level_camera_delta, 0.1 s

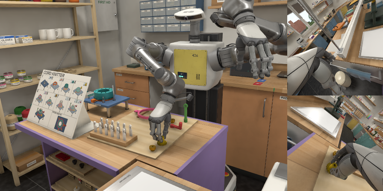R 53 474 927, 0 100 0, -70 0 -72, 12, tips 16 37 134, 26 65 135, 6 64 135, -11 44 66. L 316 167 757, 0 100 0, -14 0 99, 104, tips 9 10 133, 25 -112 135, 7 -113 135, -11 -113 131. Base. Camera 1362, -1 30 96, 100 5 0

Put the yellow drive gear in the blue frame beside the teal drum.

R500499500500500500488t501515495i498492497m500493497r500501497 L500500500 B500500500
